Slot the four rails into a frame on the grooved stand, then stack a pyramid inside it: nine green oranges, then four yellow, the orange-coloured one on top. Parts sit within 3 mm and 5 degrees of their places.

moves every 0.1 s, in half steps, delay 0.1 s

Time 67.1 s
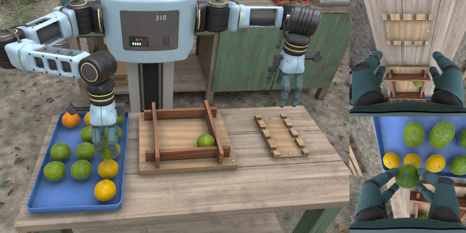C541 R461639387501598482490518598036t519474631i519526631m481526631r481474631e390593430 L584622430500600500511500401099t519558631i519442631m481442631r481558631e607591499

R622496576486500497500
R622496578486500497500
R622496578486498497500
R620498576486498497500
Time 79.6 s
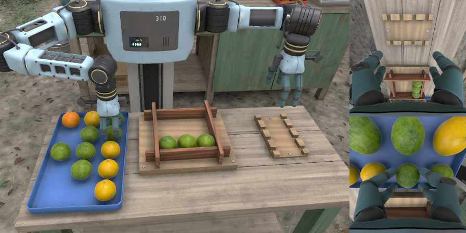C541 R453659422500600500489500599043t519471631i519530631m481530631r481470631e378600438 L584622430500600500511500401099t519558631i519442631m481442631r481558631e607592499

Rt500501500i500498500m500499500r500501500
Rt500503500i500493499m500494499r500506499
Rt500507498i500488497m500488497r500511497
Rt500509498i500486496m500486496r500514496
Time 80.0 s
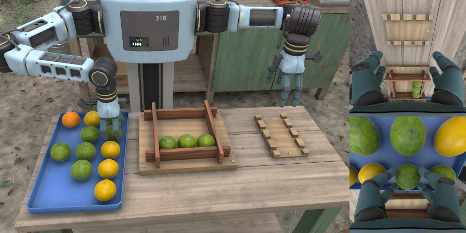C541 R453660422500600500489500599039t519472631i519528631m481528631r481472631e378600438 L584622430500600500511500401099t519558631i519442631m481442631r481558631e607592499

Rt500508498i500487497m500487497r500513497
R500492502
R500474502
R502444502
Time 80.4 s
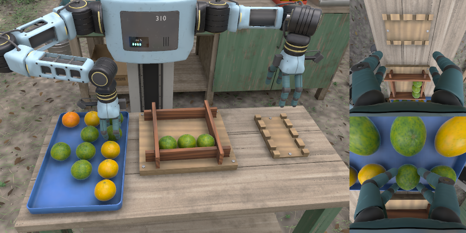C541 R453661422500600500489500599036t519474630i519526631m481526630r481474630e378600438 L584622430500600500511500401099t519558631i519442631m481442631r481558631e607592499

R507412504e508460492
R525396508504500501500
R555396512508500502500
R584416517512500503500
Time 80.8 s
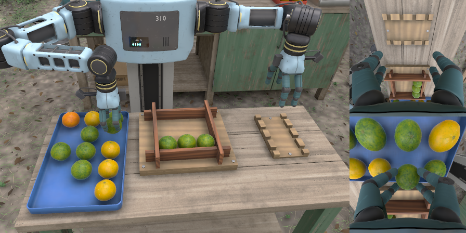C541 R455647422500600501489499599036t519474630i519526631m481526630r481474630e381594435 L584622430500600500511500401099t519558631i519442631m481442631r481558631e607592499

R612448523516500502500
R627476526518500502500
R633494527518500502500
R635504528516500502500
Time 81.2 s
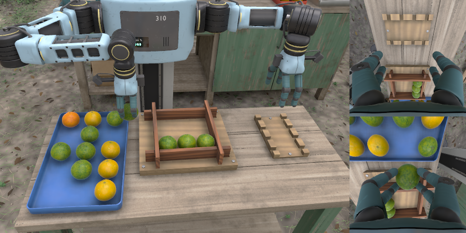C541 R470639425499600508489492599036t519474630i519526631m481526630r481474631e395591428 L584622430500600500511500401099t519558631i519442631m481442631r481558631e607592499

R635508530516500500500
R635510530516502500500
R635510528518502500500
R635510528518500500500
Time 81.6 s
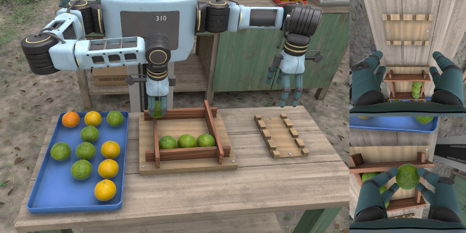C541 R492639429497598518489482598036t519474630i519526631m481526630r481474631e417592422 L584622430500600500511500401099t519558631i519442631m481442631r481558631e607591499

R635512528516500500500
R625524528515500499500
R607544528513502499500
R577558523509502498500
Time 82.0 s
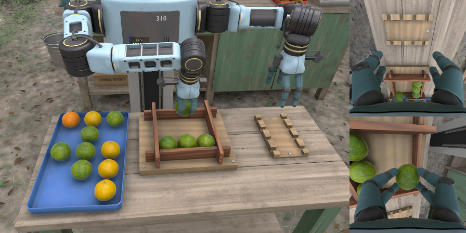C541 R514641434495596528490471595036t519474630i519526631m481526630r481474631e440594425 L584622430500600500511500401099t519558631i519442631m481442631r481558631e607591499

R548560517
R522556511
R508548508
R503536507
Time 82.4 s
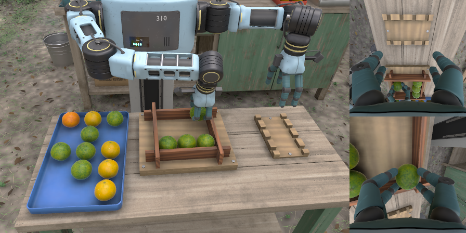C541 R525650437496594533490467594036t519474630i519526631m481526630r481474631e451599429 L584622430500600500511500401099t519558631i519442631m481442631r481558631e607591499

hold
R500508502
hold
hold
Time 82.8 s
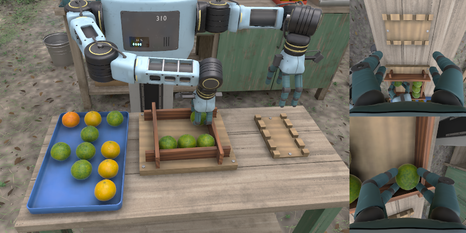C541 R525655438496595532490468594036t519474630i519526631m481526630r481474631e451601430 L584622430500600500511500401099t519558631i519442631m481442631r481558631e607591499

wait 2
R498496502t500505499i500492498m500492498r500509498
R498494500t500502500i500497500m500497500r500503500
R498490500t500499500i500501500m500501500r500499500
R497486497t500497500i500503500m500503500r500497500
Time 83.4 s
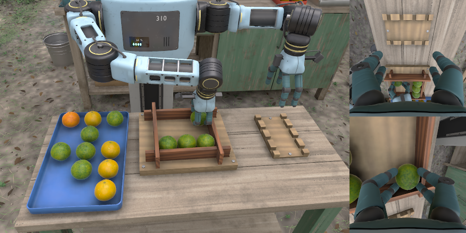C541 R525655437497595532490468594038t519473630i519527631m481526631r481473631e451601430 L584622430500600500511500401099t519558631i519442631m481442631r481558631e607591499

R493470492t500495500i500505500m500505500r500495500
R484454488t500491500i500510500m500510500r500491500
R454448488496500499500i500508500m500508500
R420452491494500499500r500495500
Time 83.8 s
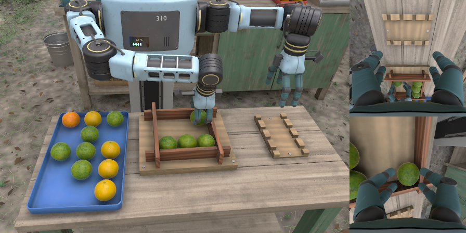C541 R523649435497595532490468594054t519464631i519535631m481534631r481465631e449598428 L584622430500600500511500401099t519558631i519442631m481442631r481558631e607591499

R388466498492500500500
R370478502490500500500
R361488508490498500500
R359494510490498500500
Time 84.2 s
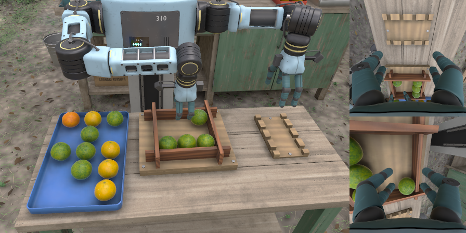C541 R507645435498596527490473596057t519463630i519536631m481536631r481463631e435596424 L584622430500600500511500401099t519558631i519442631m481442631r481558631e607591499

R358496512490498500500
R358496512489500502500
R358496512489500502500
R358496512491500502500
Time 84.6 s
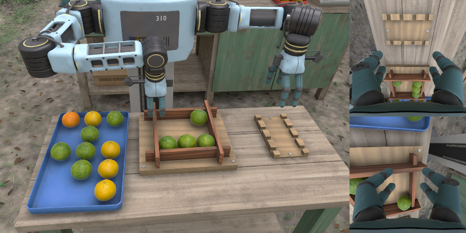C541 R485644436499598520490480597058t519463630i519537631m481536631r481463631e412594423 L584622430500600500511500401099t519558631i519442631m481442631r481558631e607592499

R358498512492500500500
R360502512492500500500
R374518513492500500500
R395538514491500502500
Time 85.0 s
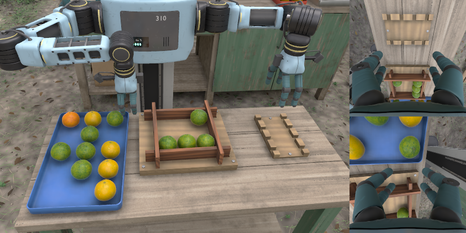C541 R463644437500599515490485598058t519463630i519537631m481536631r481463631e390594430 L584622430500600500511500401099t519558631i519442631m481442631r481558631e607592499

R430548513
R461546510
R484534507
R493522505
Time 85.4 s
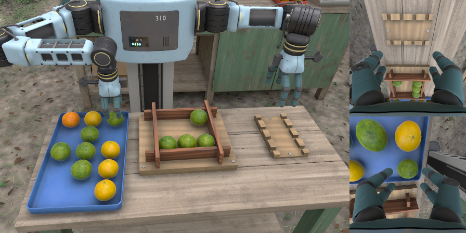C541 R452651439499599512490488599058t519463630i519537631m481536631r481463631e376597439 L584622430500600500511500401099t519558631i519442631m481442631r481558631e607592499

hold
hold
hold
hold
R499514504t500505500i500495500m500495500r500505500
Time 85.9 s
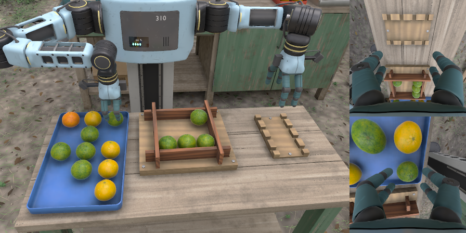C541 R451653439498599512490488599058t519463630i519537631m481536631r481463631e376598439 L584622430500600500511500401099t519558631i519442631m481442631r481558631e607592499

R501526506
R500538508t500505500i500495500m500495500r500505500
R498542508t500505500i500495500m500495500r500505500
R496534507i500495500m500495500r500505500
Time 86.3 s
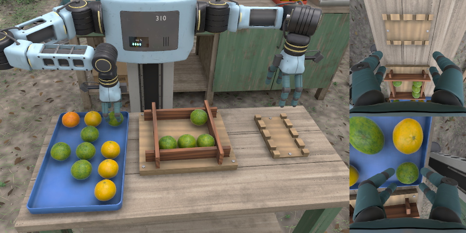C541 R452656440498599512490488599049t519467630i519532631m481532631r481468631e376599439 L584622430500600500511500401099t519558631i519442631m481442631r481558631e607592499

R497524505t500504500i500495500m500495500r500505500
Rt500504500i500495500m500495500r500505500
R500506502t500499500i500499500m500499500r500501500
Rt500502500i500494499m500494499r500505499
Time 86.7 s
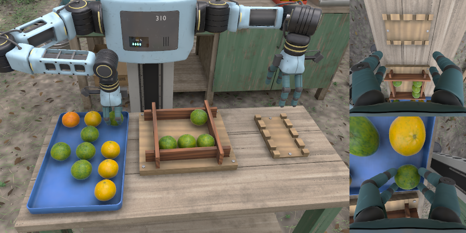C541 R451660440498599512490488599041t519472631i519528631m481529631r481471631e376601439 L584622430500600500511500401099t519558631i519442631m481442631r481558631e607591499

Rt500505499i500489498m500489498r500511498
Rt500508499i500486497m500486497r500514497
hold
R498492502
R498474502
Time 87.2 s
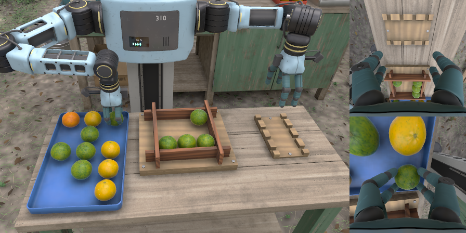C541 R451661440498599512490488599037t519473631i519526631m481527631r481473631e376601439 L584622430500600500511500401099t519558631i519442631m481442631r481558631e607592499

R502446502t500505499i500490498m500490498r500510498
R506414501t500504499i500493498m500493498r500508498e506460491
R525398497504500501500e526452477 Le498500498
R551394493508498500500i500491498m500491498r500510498
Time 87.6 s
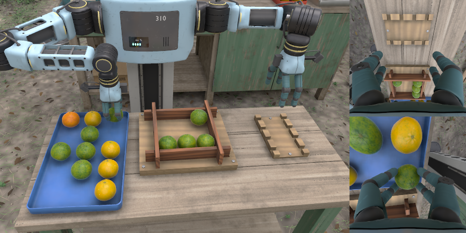C541 R452654440498599512490488599037t519473631i519526631m481526631r481473631e376599439 L584622430500600500511500401099t519558631i519442631m481442631r481558631e607592499

R581412487512498501500t500506498i500489497m500489497r500512497
R608440483514500501500i500488497m500488497r500513497
R625470481516500502500
R634488478516500502500
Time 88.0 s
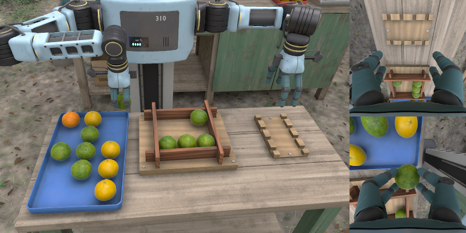C541 R465639438498598518490482598036t519474630i519526631m481526631r481473631e393592428 L584622430500600500511500401099t519558631i519442631m481442631r481558631e607592499

R635502481516500500500
R633512480516500500500
R616534485515500499500
R588560491513500499500
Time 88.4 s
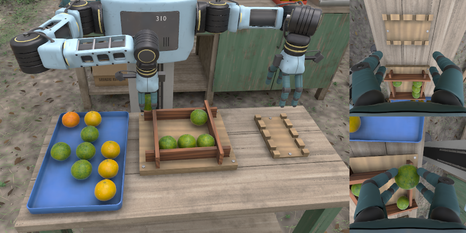C541 R487639434496596528490472595036t519474630i519526631m481526631r481473631e415593423 L584622430500600500511500401099t519558631i519442631m481442631r481558631e607592499

R556574498
R526572504
R505560507
R494548507
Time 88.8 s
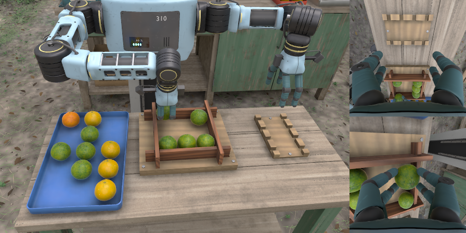C541 R496648434496594532490467594036t519474630i519526631m481526631r481473631e422598422 L584622430500600500511500401099t519558631i519442631m481442631r481558631e607592499

R493534505
R495520503
hold
hold
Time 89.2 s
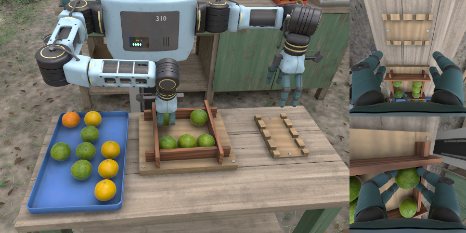C541 R496655434497595532490468594036t519474630i519526631m481526631r481473631e421601423 L584622430500600500511500401099t519558631i519442631m481442631r481558631e607592499

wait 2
R498498502t500503500i500494499m500494499r500507499
R498494500t500499500i500499500m500499500r500499500
R498490500t500498500i500502500m500502500r500498500
R498484498t500496500i500504500m500504500r500496500
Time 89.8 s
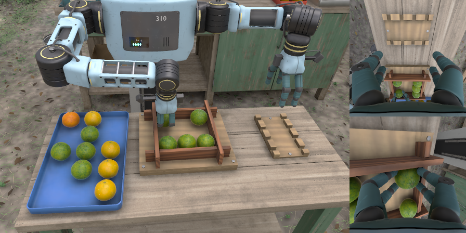C541 R496655434497595532490468594038t519472630i519527631m481527631r481471631e421601423 L584622430500600500511500401099t519558631i519442631m481442631r481558631e607592499

R500468492t500491500i500511500m500510500r500492500
R498450483i500509500
R481428473498500500500t500495501
R460420467494500501500
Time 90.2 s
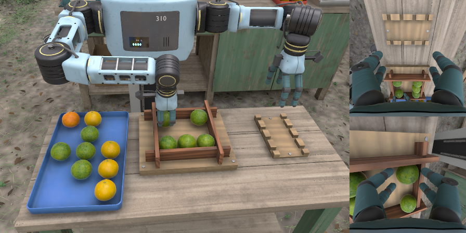C541 R496649432497595532489468594055t519464630i519535631m481535631r481465631e421599422 L584622430500600500511500401099t519558631i519442631m481442631r481558631e607592499

R423442469488500499500
R393476472484500498500
R372506478482500498500
R363522482480500498500
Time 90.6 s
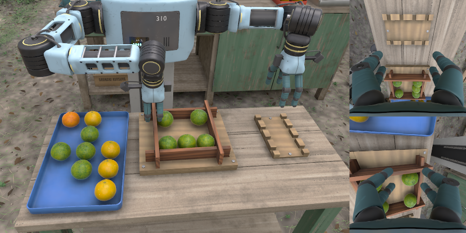C541 R481642426498597524489476596057t519463631i519536631m481537631r481463631e406594424 L584622430500600500511500401099t519558631i519442631m481442631r481558631e607592499

R360528485480500500500
R359530487480500500500
R359532487480500500500
R360532485480500500500
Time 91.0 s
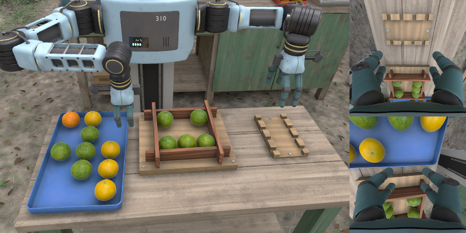C541 R459646423500599513490487599057t519463631i519537631m481537631r481463631e385595433 L584622430500600500511500401099t519558631i519442631m481442631r481558631e607592499

R366530487482500500500
R376528487482500500500
R400522490485500501500
R428516494489500502500
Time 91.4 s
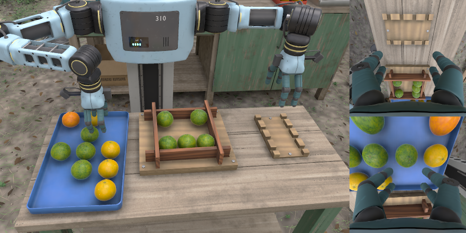C541 R441650421501600504490496599057t519463631i519537631m481537631r481463631e371596444 L584622430500600500511500401099t519558631i519442631m481442631r481558631e607592499

R458512497
R480510500
hold
hold
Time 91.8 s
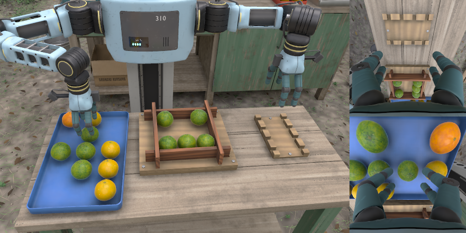C541 R434652420500600500490500599057t519463631i519537631m481537631r481463631e364597452 L584622430500600500511500401099t519558631i519442631m481442631r481558631e607592499

hold
hold
R500512502t499505500i500495500m500495500r500505500
R500526502
R499540504t500505500i500495500m500495500r500505500e500508500
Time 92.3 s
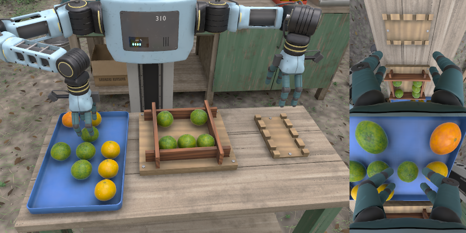C541 R434654420500600500490500599053t519466631i519535631m481535631r481465631e364597452 L584622430500600500511500401099t519558631i519442631m481442631r481558631e607592499

R499542504t500505500i500495500m500495500r500505500e500508500
R497534503t500505500i500495500m500495500r500505500e500504500
R498524502t500505500i500495500m500495500r500505500
R500512502t500505500i500495500m500495500r500505500
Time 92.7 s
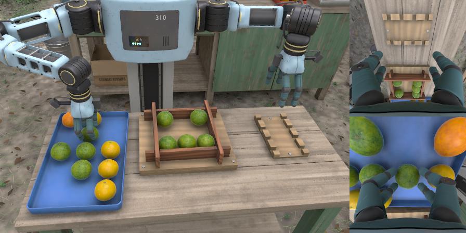C541 R434660420500600500490500599041t518472631i519529631m481530631r481470631e365598452 L584622430500600500511500401099t519558631i519442631m481442631r481558631e607591499

Rt500501500i500499500m500499500r500502500
Rt500504499i500494499m500493499r500507499
Rt500507498i500489497m500488497r500512497
Rt500509497i500486496m500485496r500514496
Rt500508498
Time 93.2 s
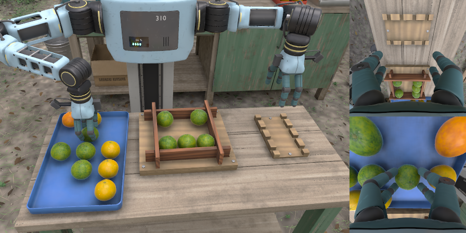C541 R434660420500600500490500599037t519474631i519527631m481528631r481472631e365598452 L584622430500600500511500401099t519558631i519442631m481442631r481558631e607592499

R498492502i500487497m500486497
R498470502
R503438503
R511404505
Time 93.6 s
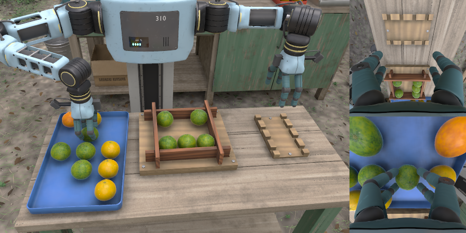C541 R433658420500600500490500599034t519475630i519525630m481527630r481473631e364597452 L584622430500600500511500401099t519558631i519442631m481442631r481558631e607592499

R535390508504500499500
R565394512508498500500
R599416518512498501500
R624448523516500502500e601472404
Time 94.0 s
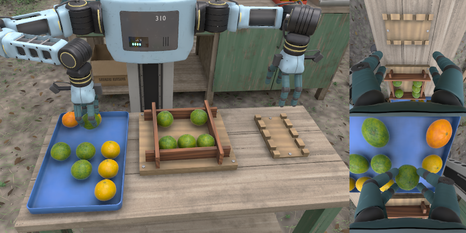C541 R440642421500600502489498599034t519475630i519525630m481527631r481473631e370592445 L584622430500600500511500401099t519558631i519442631m481442631r481558631e607592499

R638474526518500502500
R643492528518500502500
R645498530518500502500
R647502530518500500500
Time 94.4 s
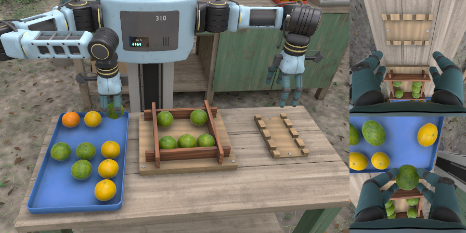C541 R462637425498599512489488599034t519475630i519525630m481527631r481473631e390590430 L584622430500600500511500401099t519558631i519442631m481442631r481558631e607591499

R647502528518500500500
R647504528516500500500
R645506528516500500500
R645508530516502500500
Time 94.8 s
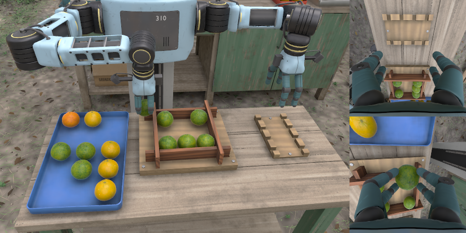C541 R483638429497598521489479597034t519475630i519525630m481527631r481473631e408590424 L584622430500600500511500401099t519558631i519442631m481442631r481558631e607591499

R633526529516502500500
R612552529513500499500
R578572526509500498500
R543574518
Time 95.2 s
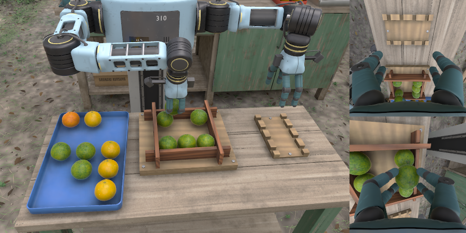C541 R505641433495595530490469595034t519475630i519525630m481527631r481473631e431593423 L584622430500600500511500401099t519558631i519442631m481442631r481558631e607591499

R518566512
R504554509
R499538506
hold
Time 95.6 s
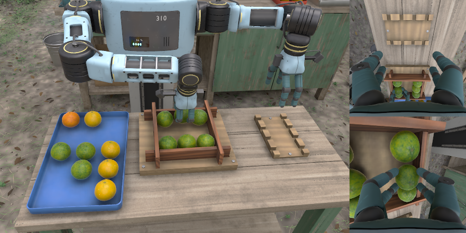C541 R510652436496595532490467594034t519475630i519525630m481527631r481473631e436598424 L584622430500600500511500401099t519558631i519442631m481442631r481558631e607591499

R498510502
R498502502
hold
hold
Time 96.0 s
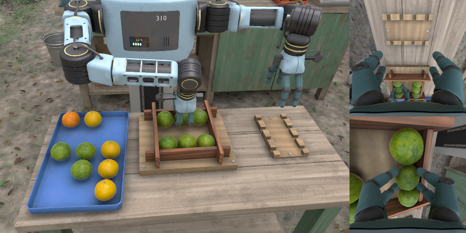C541 R510655436496595532490468594034t519475630i519525630m481527631r481473631e436600424 L584622430500600500511500401099t519558631i519442631m481442631r481558631e607591499

R498496502t500505499i500492498m500490498r500510498
R498494500t500502500i500497500m500497500r500503500
R498490500t500499500i500501500m500501500r500499500
R498484498t500497500i500503500m500503500r500497500
R496468491t500495500i500505500m500505500r500495500
